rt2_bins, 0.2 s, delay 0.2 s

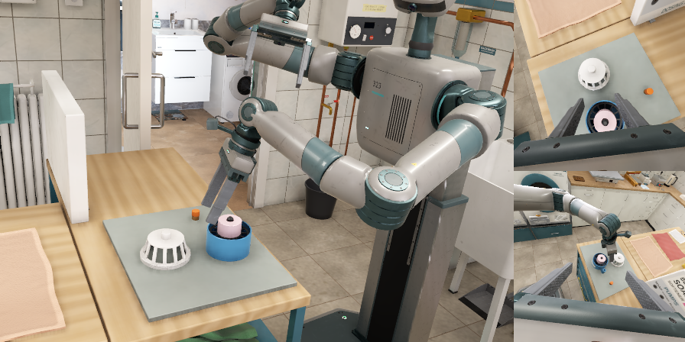R 443 -130 408, 47 50 -73, 82 -56 15, 128. L 677 2 128, 35 -13 -93, -34 -94 0, 73. Camera 1203 948 703, -52 -76 -39, -84 53 9

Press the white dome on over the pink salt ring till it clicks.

0 128 128 128 128 128 128 0 148 124 125 127 127 129 155
